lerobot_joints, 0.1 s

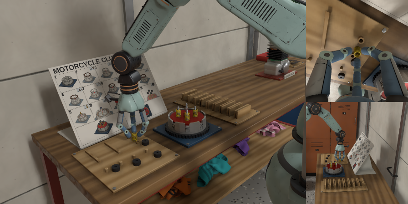R joints -21 43 92 -4 40 120, 504 194 883, 0 -1 -100, -12 -99 1, 25, tips 0 -21 146, 18 10 147, -18 11 147. Torso joints 306. Base. Camera -214 694 1334, 72 -59 -37, -65 -75 -6
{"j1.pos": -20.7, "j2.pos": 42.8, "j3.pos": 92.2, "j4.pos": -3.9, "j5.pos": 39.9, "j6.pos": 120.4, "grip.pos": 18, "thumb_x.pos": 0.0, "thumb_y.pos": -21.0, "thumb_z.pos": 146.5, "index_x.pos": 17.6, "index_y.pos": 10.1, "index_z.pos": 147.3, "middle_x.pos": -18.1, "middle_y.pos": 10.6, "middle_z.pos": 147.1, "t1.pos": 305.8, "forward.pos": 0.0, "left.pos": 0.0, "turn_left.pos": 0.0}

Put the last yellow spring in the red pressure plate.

{"j1.pos": -20.6, "j2.pos": 43.7, "j3.pos": 92.2, "j4.pos": -3.9, "j5.pos": 39.1, "j6.pos": 120.4, "grip.pos": 9, "thumb_x.pos": 0.0, "thumb_y.pos": -16.0, "thumb_z.pos": 146.5, "index_x.pos": 11.6, "index_y.pos": 7.1, "index_z.pos": 146.3, "middle_x.pos": -13.1, "middle_y.pos": 7.6, "middle_z.pos": 146.1, "t1.pos": 305.8, "forward.pos": 0.0, "left.pos": 0.0, "turn_left.pos": 0.0}
